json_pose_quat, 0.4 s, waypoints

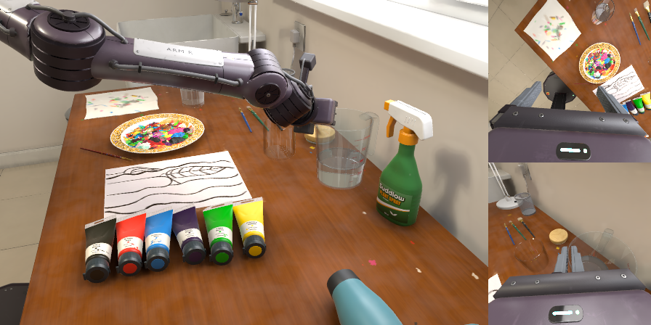R 506 -727 142, 88 4 -47, 8 -99 7, 6. L 506 -83 395, 0 0 -100, 0 -100 0, 110. Camera -305 -1023 508, 75 45 -49, 50 -87 -3
{"right": {"position": [0.506, -0.727, 0.142], "rotation": [0.010, 0.854, 0.055, 0.517], "gripper": 0.006}, "left": {"position": [0.506, -0.083, 0.395], "rotation": [0.001, -1.000, 0.000, 0.001], "gripper": 0.110}}

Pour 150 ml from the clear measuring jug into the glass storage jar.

{"right": {"position": [0.512, -0.723, 0.143], "rotation": [0.061, 0.856, -0.030, 0.512], "gripper": 0.000}, "left": {"rotation": [0.000, -1.000, 0.000, 0.000]}}
